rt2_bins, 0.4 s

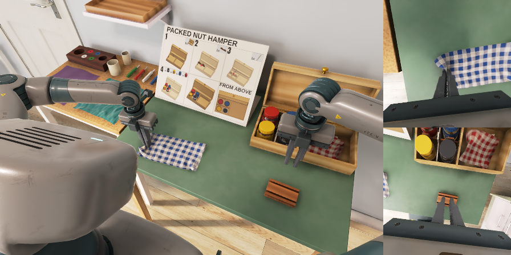R 520 -280 919, 0 0 -100, -8 -100 0, 14. L 533 242 793, 1 -4 -100, 0 -100 4, 4. Base. Camera 28 -169 1569, 61 26 -75, 33 -94 -5

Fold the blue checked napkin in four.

0 128 128 128 128 128 128 226 128 113 159 134 128 128 244 128 128 128
